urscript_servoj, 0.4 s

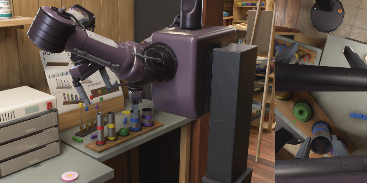R joints 105 37 -120 113 -66 3 -64, 419 -152 88, 0 0 -100, 74 -68 0, 46. L joints 154 63 -130 133 -77 52 160, 296 200 302, -26 -27 -93, -8 96 -26, 110. Torso joints 809. Base. Camera -532 1008 654, 60 -75 -29, -78 -63 -1
servoj([1.8412, 0.6542, -2.1027, 1.9756, -1.1509, 0.0563, -1.1217]) # right
rq_move(148) # right
servoj([2.6884, 1.1007, -2.2719, 2.3181, -1.3460, 0.9078, 2.7949]) # left
rq_move(0) # left
set_torso([0.809])
set_base([0.000, 0.000, 0.0000])

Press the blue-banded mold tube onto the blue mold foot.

servoj([1.8428, 0.6601, -2.1006, 1.9873, -1.1543, 0.0522, -1.1079]) # right
rq_move(120) # right
servoj([2.6943, 1.1045, -2.2690, 2.3226, -1.3501, 0.9115, 2.7970]) # left
set_base([0.000, 0.000, 0.0003])
